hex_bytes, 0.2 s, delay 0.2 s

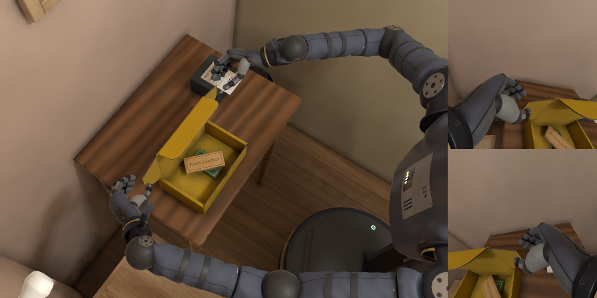R 26 1060 701, -59 57 -57, -69 1 72, 30, tips 15 24 124, 21 69 126, 4 69 126, -13 70 122, -27 72 110. L -182 1061 387, 30 58 76, 93 0 -36, 30, tips 14 -25 125, 21 -69 126, 4 -69 125, -13 -70 121, -28 -72 109. Base. Camera 1264, 3 91 42, 100 -3 0

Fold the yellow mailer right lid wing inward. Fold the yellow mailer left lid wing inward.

7FF7FA8B47F18127E7CE97FF8208008007D98008007D98008007DA8007FF7E78008018048C0800800800D048067D980080082580080082080080081A800800821800800800800
